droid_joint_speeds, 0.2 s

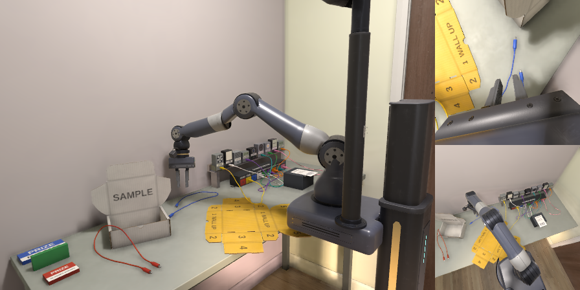R joints -19 67 39 11 79 -116, 634 244 111, -14 15 -98, 73 68 0, 25. Torso joints 530. Base. Camera -400 1043 549, 70 -69 -20, -71 -70 -4

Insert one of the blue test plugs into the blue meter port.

[-0.03, 0.31, -0.34, -0.12, -0.03, 0.12, 0.77, 0.000, 0.000, 0.000, 0.00]
